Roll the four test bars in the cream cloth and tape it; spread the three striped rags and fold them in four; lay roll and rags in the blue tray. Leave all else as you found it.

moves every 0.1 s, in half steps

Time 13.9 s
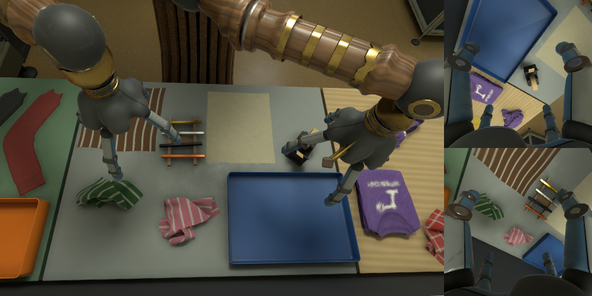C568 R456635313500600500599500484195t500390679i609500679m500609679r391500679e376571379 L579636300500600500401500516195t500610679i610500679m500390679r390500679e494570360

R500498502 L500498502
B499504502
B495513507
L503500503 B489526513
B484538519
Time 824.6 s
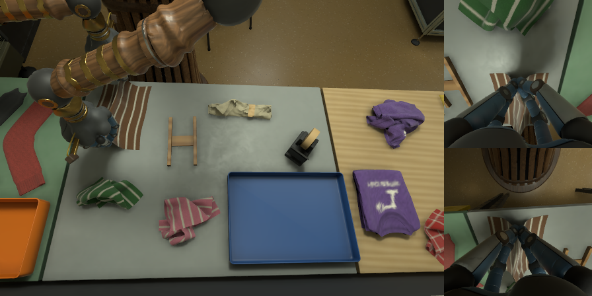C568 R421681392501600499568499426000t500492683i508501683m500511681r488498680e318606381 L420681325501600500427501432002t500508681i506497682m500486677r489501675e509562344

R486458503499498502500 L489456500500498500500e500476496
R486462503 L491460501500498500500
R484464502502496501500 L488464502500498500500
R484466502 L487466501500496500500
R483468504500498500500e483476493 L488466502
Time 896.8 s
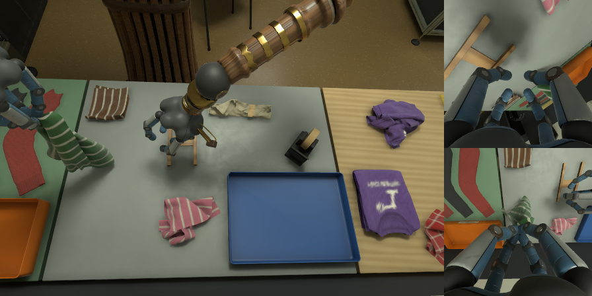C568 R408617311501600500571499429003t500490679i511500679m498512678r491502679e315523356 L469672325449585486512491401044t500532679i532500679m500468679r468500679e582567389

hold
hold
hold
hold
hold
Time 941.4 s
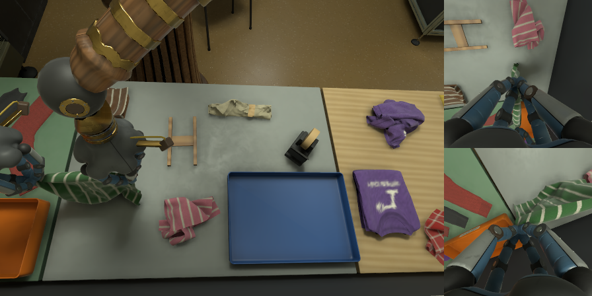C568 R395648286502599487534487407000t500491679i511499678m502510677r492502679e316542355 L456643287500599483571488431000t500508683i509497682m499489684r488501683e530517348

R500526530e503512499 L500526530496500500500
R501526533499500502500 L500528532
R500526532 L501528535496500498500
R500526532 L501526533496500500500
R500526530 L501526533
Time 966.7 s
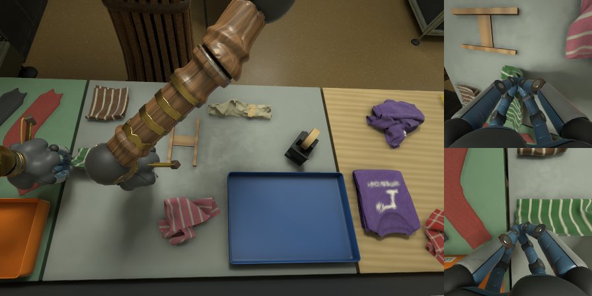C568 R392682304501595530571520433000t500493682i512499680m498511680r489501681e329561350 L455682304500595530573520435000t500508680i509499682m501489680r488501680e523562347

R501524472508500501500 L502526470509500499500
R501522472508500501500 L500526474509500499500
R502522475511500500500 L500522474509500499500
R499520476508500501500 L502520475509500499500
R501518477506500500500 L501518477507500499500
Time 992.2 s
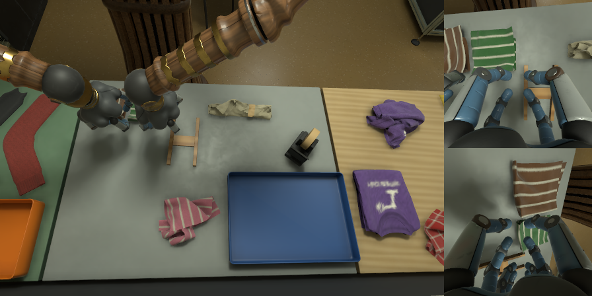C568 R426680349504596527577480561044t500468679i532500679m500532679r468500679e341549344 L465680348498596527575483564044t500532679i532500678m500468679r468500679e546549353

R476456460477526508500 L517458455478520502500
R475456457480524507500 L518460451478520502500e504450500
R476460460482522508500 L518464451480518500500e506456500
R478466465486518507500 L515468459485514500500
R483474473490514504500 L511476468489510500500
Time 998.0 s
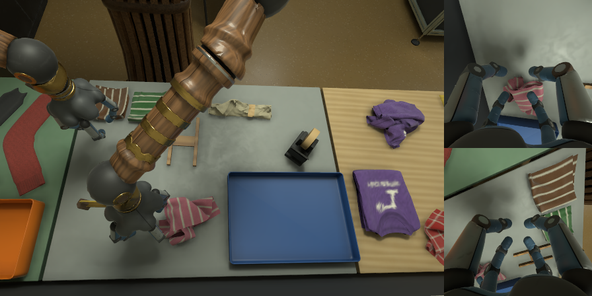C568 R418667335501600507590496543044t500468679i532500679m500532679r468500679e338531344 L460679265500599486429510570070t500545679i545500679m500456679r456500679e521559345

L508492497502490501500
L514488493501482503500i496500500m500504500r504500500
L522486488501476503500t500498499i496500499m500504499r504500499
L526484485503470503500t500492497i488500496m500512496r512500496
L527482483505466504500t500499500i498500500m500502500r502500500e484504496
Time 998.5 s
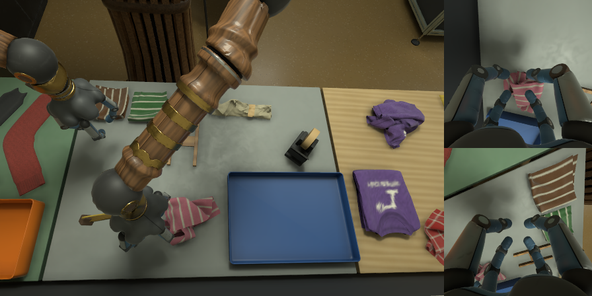C568 R418667335501600507590496543044t500468679i532500679m500532679r468500679e338531344 L465676262500599488417507555055t500538677i537500677m500463677r463500677e521559345

L529482482505464504500t500495499i494500498m500507498r506500498
L530480480504464502500t500504502i505500502m500494502r494500502
L530480480504464502500r495500502
L529480482503466503500i505500502
L527482483503468503500
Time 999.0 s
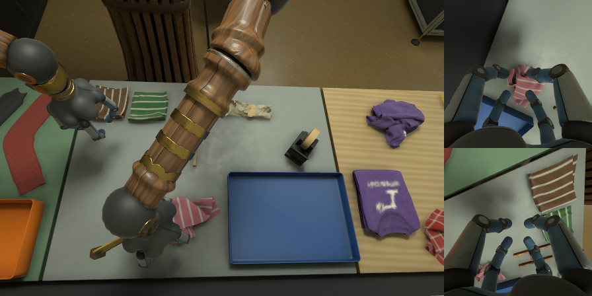C568 R418667335501600507590496543044t500468679i532500679m500532679r468500679e338531345 L474671255500600492402502522059t500539679i539500678m500461678r461500679e521559345

L526484485503470503500
L520488489501474503500
L516490492502480501500
L510492498502488501500e476502494
L502494501500496500500e480502496
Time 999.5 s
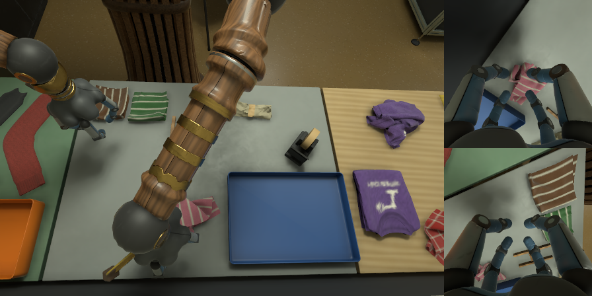C568 R418667335501600507590496543044t500468679i532500679m500532679r468500679e338531345 L478669252500600495400500503059t500539679i539500679m500461678r461500679e519559345

hold
L500498504
hold
Lt500504501i506500502m500496501r494500502
Lt500521505i522500505m500479505r479500505
Lt500541506i571500499m500457506r429500499
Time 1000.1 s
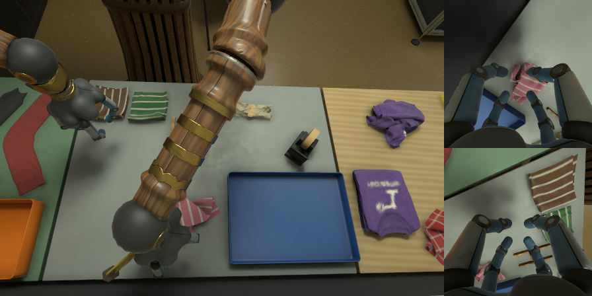C568 R418667335501600507590496543044t500468679i532500679m500532679r468500679e338531344 L478669252500600494400500503072t500546681i547500681m500454680r454500681e519559345

Lt500555501i583500488m500446501r417500488
Lt500548495i570500480m500451495r431500481
Lm500469494r464500483
Lt500512496i524500486r484500490
Li525500485r486500489
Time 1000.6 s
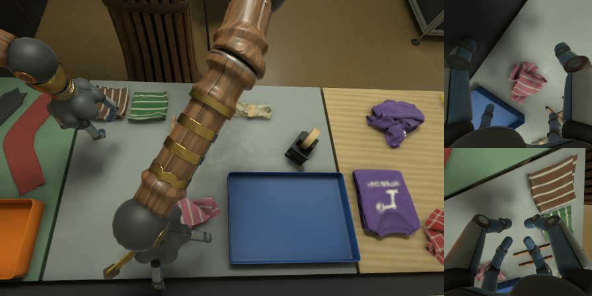C568 R418667335501600507590496543044t500468679i532500679m500532679r468500679e338531345 L478669253500600495400500503195t500609680i617500676m500392679r365500666e519559345

Li528500482
R499504502 L500498494i531500479
R499516502e503518499 L501512492i535500474e484522498
R500532500e503534499 L501530492i537500471e484540498
R501544498e503548499 L502546490i539500468e477556497
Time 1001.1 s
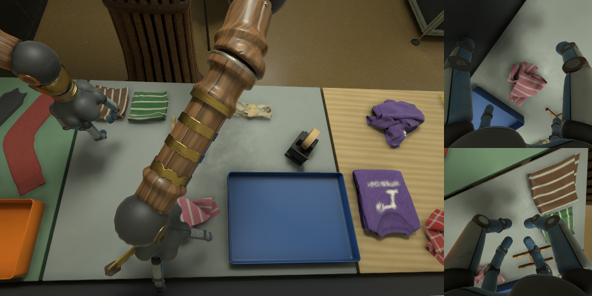C568 R418671335501600506590497543044t500468679i532500679m500532679r468500679e338535344 L478672255500600494400500503195t500610679i621500675m500390679r354500658e520562345

R502546496e501550498 L504548486i540500466e471560497
R499542497e500544500 L505544483i541500463e465558496
R499528497e500530500 L505532483i543500460e464548494
Li544500458e464532494
Li545500456
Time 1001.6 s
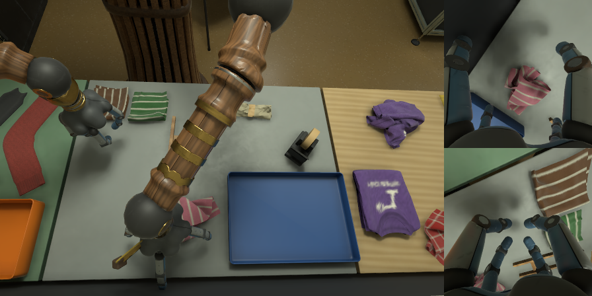C568 R418680335501600507590496543044t500468679i532500679m500532679r468500679e338544344 L478681255500600491400500503195t500610679i624500673m500390679r354500658e523570346

L504498480i546500453
Li547499450
hold
L504498480t500496500i535500469m500504500
L506498492t500490500i525500480m500509500
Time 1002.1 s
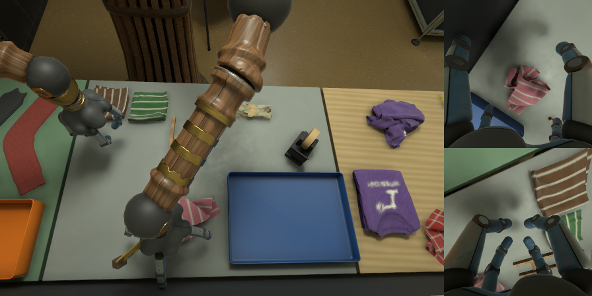C568 R418680335501600507590497543044t500468679i532500679m500532679r468500679e338544344 L477681256500600492400500503195t500609679i625500673m500392679r354500658e523570345

L505498504t500488500i522500483m500511500
L503498514t500490500i520499484m500511500
L501494518t500493500i518499486m500510500
Lt500495500m500510500
Lt500495500m500510500
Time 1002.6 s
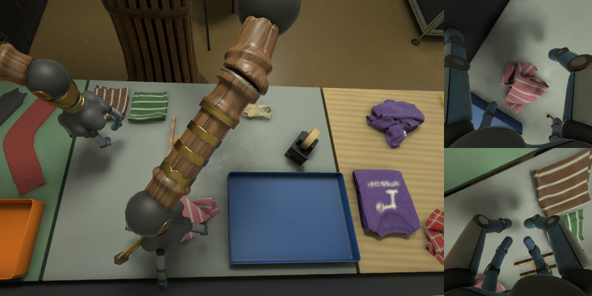C568 R418680334501600507590496543044t500468679i532500679m500532679r468500679e338543344 L478682258500600494400500504165t500593679i636500666m500409679r354500658e526569346

L499494502t500494500m500510500
Lt500493500m500511500
Lt500492500m500511500
Lt500492500m500511500
Lt500492500m500511500
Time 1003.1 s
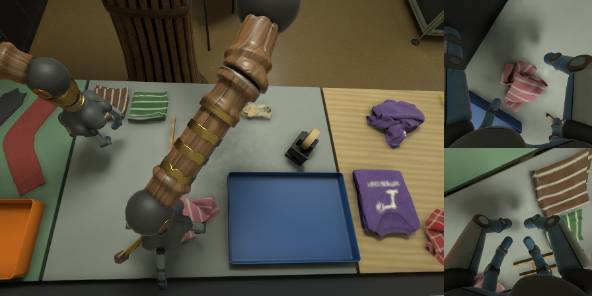C568 R418680335501600507590496543044t500468679i532500679m500532679r468500679e338543344 L478682259500600495400500503137t500582679i639500664m500425679r354500658e526569346

Lt500492500m500511500
Lt500492500m500512500
Lt500492500m500512500
Lt500491500m500512500
Lt500489500m500513500
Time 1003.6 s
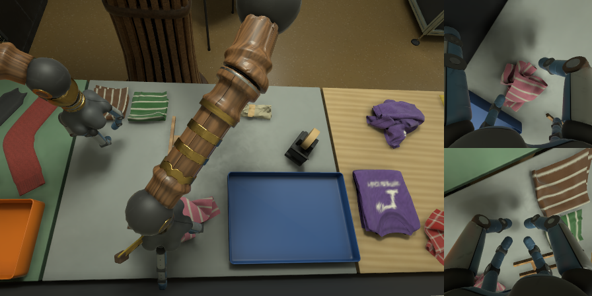C568 R418680335501600507590496543044t500468679i532500679m500532679r468500679e338543344 L478682259500600495400500504107t500569679i639500664m500443679r354500658e526569346

Lt500488500m500513500
L501498498t500488500m500513500
L502498494t500487500m500513500
L504500491t500487499m500514499
L505504487t500487499m500514499
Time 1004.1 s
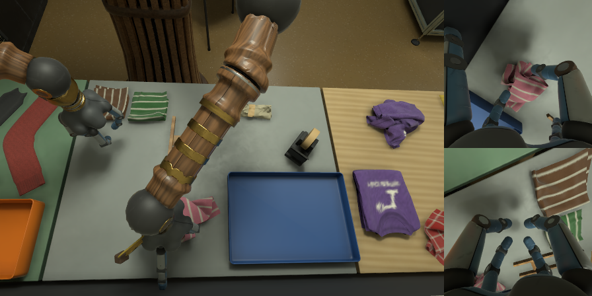C568 R418680335501600507590496543044t500468679i532500679m500532679r468500679e338543344 L478682259500600494400500504071t500551679i637501665m500460680r354500658e526569346

L507508483t500488500m500513500
L508510482t500489500m500505500
L508508480t500489500m500505499
L509508478t500488500m500502499
L509508478t500498499i517498487m500506498
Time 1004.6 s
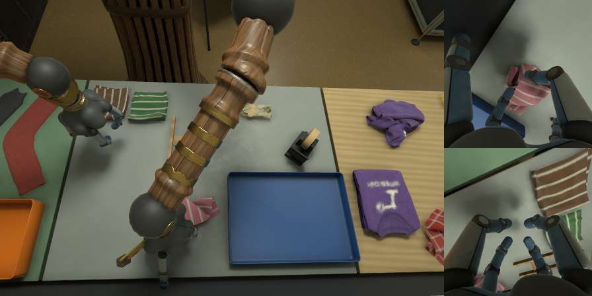C568 R418680335501600507590496543044t500468679i532500679m500532679r468500679e338544344 L479683256500600492400500504039t500532679i627502672m500474679r354500658e524571346

L510508480t500492495i515498489m500517492r505500504
L510508480t500485491i511497492m500527485r508500506
L508508482t500481490i507497495m500527483r508500506
Li505497497r508500506
Lt500496498i505497498m500505497r508500506
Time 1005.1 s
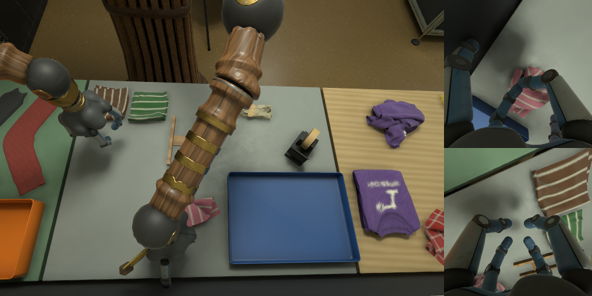C568 R418680334501600507590496543044t500468679i532500679m500532679r468500679e338544344 L480685252500600493400500504000t500514670i613503678m500500665r363500664e520574346

Lt500501501i497497501m500496503r508500505
Lt500510508i537497477m500475514r488500491
Lt500509507i541498473
Li543498469
Li542498467m500493503
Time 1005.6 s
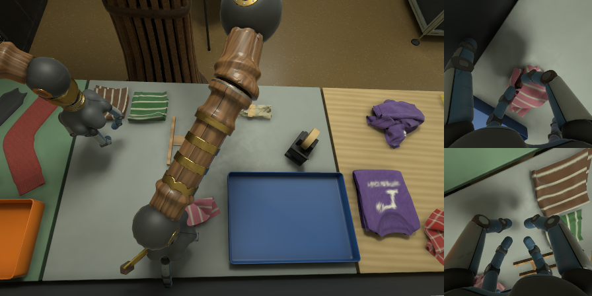C568 R418680335501600507590497543044t500468679i532500679m500532679r468500679e338544344 L481686254500600495400500504027t500523678i618501677m500477678r355500658e519575346

Lt500502501i541498467
Lt500500499i543498462
L503492493496500500500t500500499i546498459
L504492506496508500500t500501500i548498456
L503488519496514500500t500501501i547498454e525482502
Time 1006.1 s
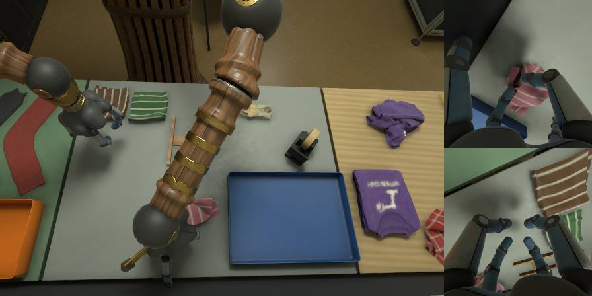C568 R418680335501600507590496543044t500468679i532500679m500532679r468500679e338544344 L481686256500600497400500506029t500524678i626499672m500475679r354500658e521575346

L499484523494518500500i545499454
L498484521492522499500i539501456
L497486507494530500500i533502459
R499500502 L498490495496536500500i527502463
L494492489496536498500
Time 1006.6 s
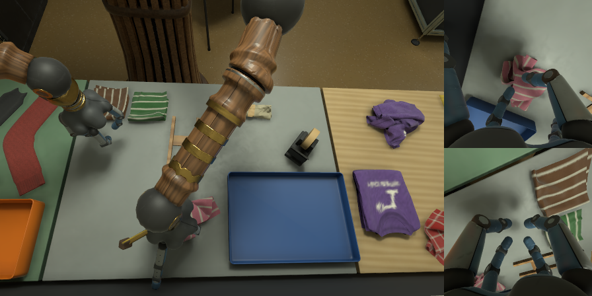C568 R418680335501600507590497543044t500468679i532500679m500532679r468500679e338544344 L482685261500600496404501529030t500525679i654499650m500475679r354500658e528571347

L494494489496532498500i521501469
L494494489498526499500i517501473
L497496492500522500500i516500476
L497496497501522498500i514500478e480504496
L498498499499520497500i505500493
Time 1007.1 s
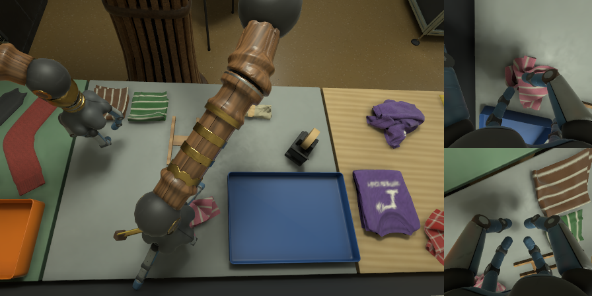C568 R418680334501600507590496543044t500468679i532500679m500532679r468500679e338544344 L481685259500600495413502550030t500525679i658500645m500475679r354500658e527571347

L499496497498518499500i494500507
L499496497500518500500i489500512
L501498498501520498500
L499500497501522498500i493500507
L499500497498524499500
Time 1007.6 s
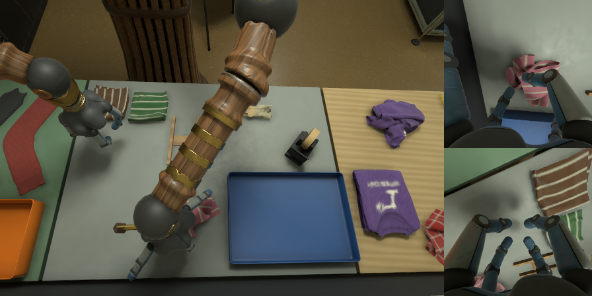C568 R418680335501600507590496543044t500468679i532500679m500532679r468500679e338544344 L481685257500600495426503567030t500525679i648501656m500475679r354500658e525572347

L500498496498524499500
L500498496501526498500e474508496
L500500494501528498500
L499502493501530498500
L499504491501532498500
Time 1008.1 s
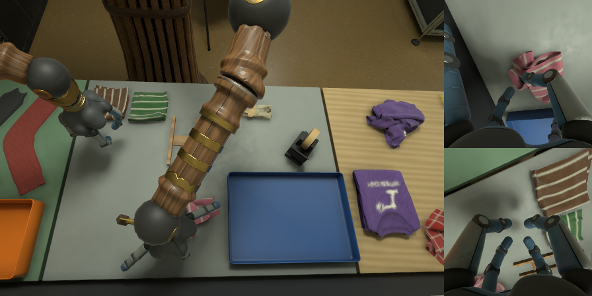C568 R418680335501600507590496543044t500468679i532500679m500532679r468500679e338544344 L481685255500600495446504584030t500525679i646501657m500475679r354500658e522574346

L499504491501532498500
L501504492501532498500
L499504493499530497500
L499504493499526497500
L500502494500520500500
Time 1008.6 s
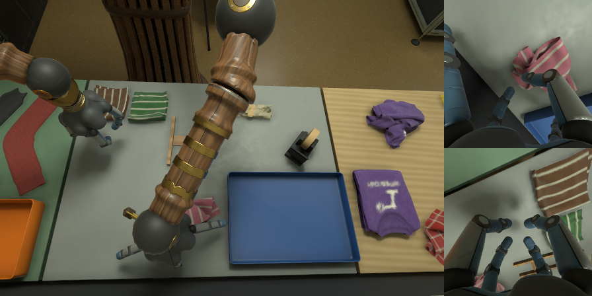C568 R418680335501600507590496543044t500468679i532500679m500532679r468500679e338544344 L481687252500600496470504595030t500525679i646501657m500475679r354500658e517577346

L499502497500514500500
hold
L500498504498502499500
hold
L501496503500500500500
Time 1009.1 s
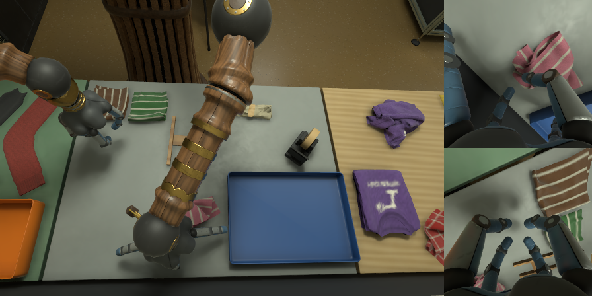C568 R418680335501600507590496543044t500468679i532500679m500532679r468500679e338544344 L481688251500600496479504598030t500525679i646501657m500475679r354500658e516578346

hold
L498498504
L501500503500498500500
L503506497500494500500
L503514493502490501500
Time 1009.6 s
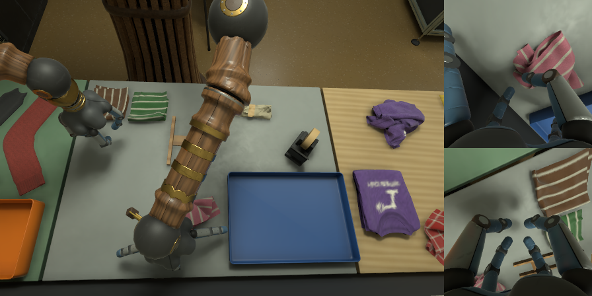C568 R418680335501600507590496543044t500468679i532500679m500532679r468500679e338544344 L481688251500600496478503597030t500525679i646501657m500475679r354500658e514579345

L503518493504486500500
L502518496503486499500
L499516502
L502512505500498500500
L501512507
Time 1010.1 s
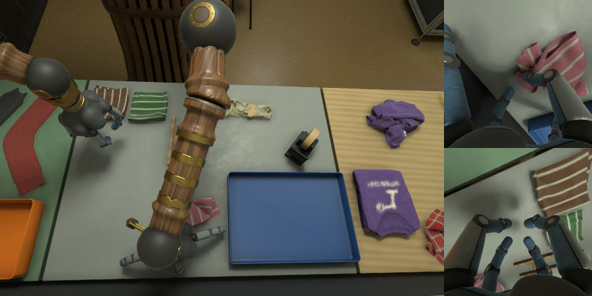C568 R418680335501600507590496543044t500468679i532500679m500532679r468500679e338544344 L482694248499600499469500595030t500525679i646501657m500475679r354500658e500585346

L500510511
L501506513
L503504514
hold
hold
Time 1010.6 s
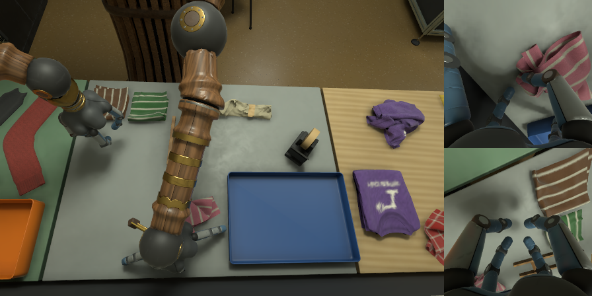C568 R418680335501600507590496543044t500468679i532500679m500532679r468500679e338544344 L482697249500600499469500595029t500524678i646501657m500475679r354500658e497587346

hold
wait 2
L500492511
Lt500501501
L501494509500500500500
hold
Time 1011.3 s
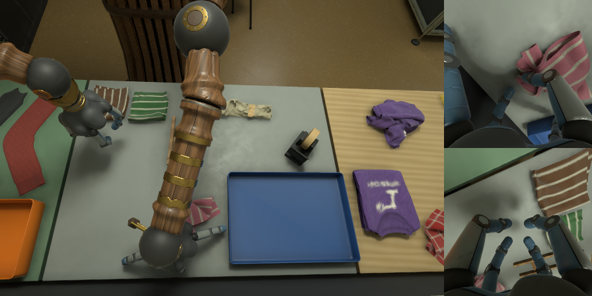C568 R418680335501600507590496543044t500468679i532500679m500532679r468500679e338544344 L482696249500600499469500595030t500525679i646501657m500475679r354500658e497587346

hold
Lt500498500m500501500
L501494513t500494500m500505500
L500494515
Lt500494500m500506500
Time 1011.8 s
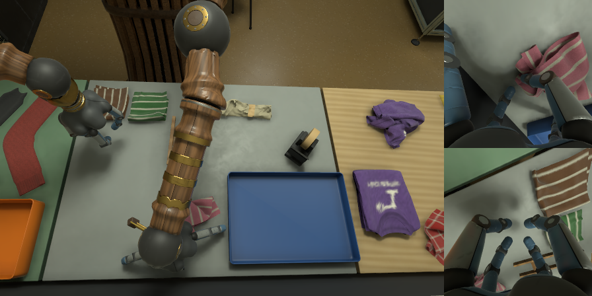C568 R418680335501600507590496543044t500468679i532500679m500532679r468500679e338544344 L482697249500600500469500595022t500520679i646501657m500479679r354500658e499587346

L501496513500500500500t500494500m500506500
L499496513t500494500m500506500
L499494513t500494499m500506499
Lt500494499m500506499
L502496512t500494500m500506500
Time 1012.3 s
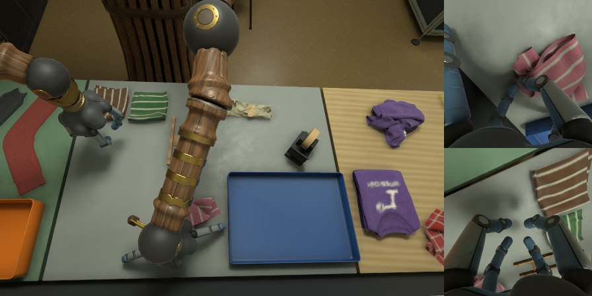C568 R418680335501600507590496543044t500468679i532500679m500532679r468500679e338544344 L481696250500600500469500595005t500511679i646501657m500487679r354500658e503586346

Lt500495500m500505500
Lt500495500m500506500
Lt500493500m500508501
Lm500509500
Lt500486493i497499503m500518490r502500501
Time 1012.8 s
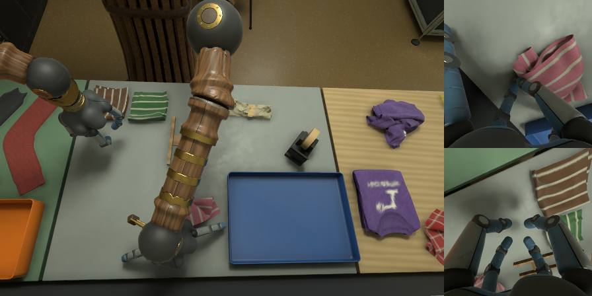C568 R418680335501600507590496543044t500468679i532500679m500532679r468500679e338544344 L481696251500600500469500595000t500509683i646501657m499490684r354500658e504586346

Lt500475486i493499506m501533479r505500504
Lt500468479i493500506m501544468r508500506
Lt500469480i492500506r508500506
Li492500506m500544469r508500506
L499494508i492500506r508500506
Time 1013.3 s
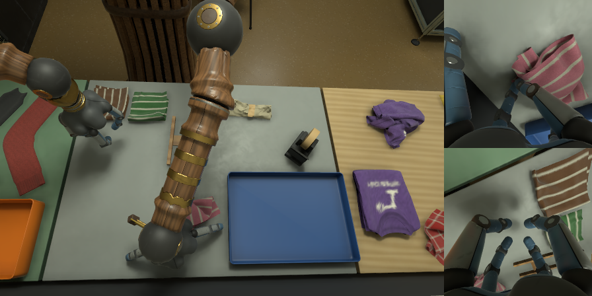C568 R418680335501600507590496543044t500468679i532500679m500532679r468500679e338544344 L481696251500600500469500595000t500503680i637500665m499493682r363500664e504586346

L499486508498502499500t500473482i492500505r508500505e501488498
L498478510i492500505r508500505
L496470509496502500500i492500505r508500505
L495468511i492500505r508500505
L495468511497502501500r509500504
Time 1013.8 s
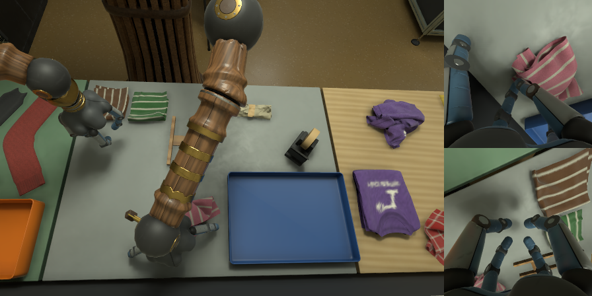C568 R418680335501600507590496543044t500468679i532500679m500532679r468500679e338544344 L481691252500600497470503595000t500503680i624500674m499491683r376500673e514579345

L496468509497502501500i497500501r507500504
L497472507497502501500i499500500r506500503
L498476506497502501500t500501499i503500498m501503496r496500498
L498482506498502499500t500502499i512500493r485500491
L498490506t500502498i517500489r479500488
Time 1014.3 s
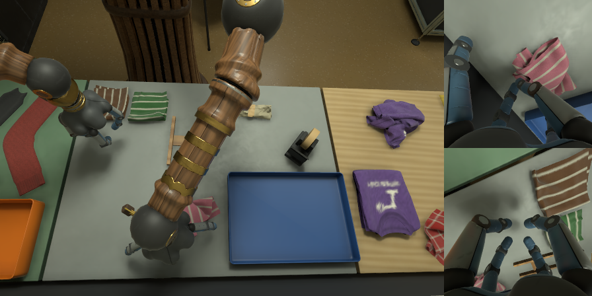C568 R418680335501600507590496543044t500468679i532500679m500532679r468500679e338544344 L480685253500600494472506596000t500505680i625500673m499490682r377500674e520574346

Li517500488m501504497r481500488
Lt500499498i512500491m501506496r488500491
Lt500497498i503500498m501507495r496500496
Lm501507496
Li496500503m501507496r498500499
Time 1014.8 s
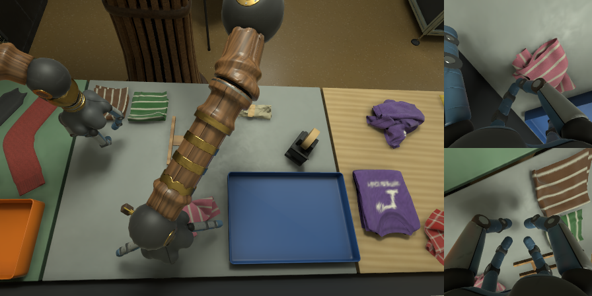C568 R418680335501600507590496543044t500468679i532500679m500532679r468500679e338544344 L480685253500600495472505596000t500506678i640500662m499491680r362500665e520574346

L499498502i495500504r498500498
L500498500i495500504r499500499
Li495500503r502500501
Li497500502r505500504
Li498500501
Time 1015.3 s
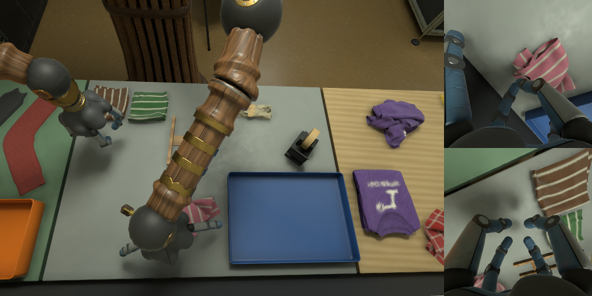C568 R418680335501600507590496543044t500468679i532500679m500532679r468500679e338544344 L480685253500600495472505596000t500506678i633500668m499491680r363500665e520574346

Lt500498498i499500501r505500503
L500498504500498500500t500499499i499500500m501505497r502500501
L500496511499492502500t500506500i505500497m501498498r496500497
L500496520499486502500t500515502i511500492m501487500r489500492
L503494523500482500500t500517502i512500490m501484500r488500490e510492502
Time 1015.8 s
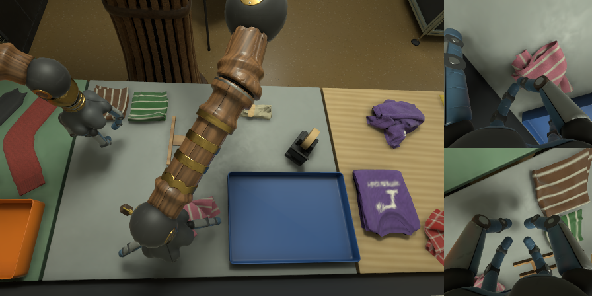C568 R418680335501600507590496543044t500468679i532500679m500532679r468500679e338544344 L480685255500600494467505594005t500513679i638500664m500488679r362500664e522574346

L504494526502476501500t500513500i508500493r492500493e508492501
L504494528501470503500t500505499m500493500e513496501
L503496529501468503500
L504496528502466501500
L501496524502464501500
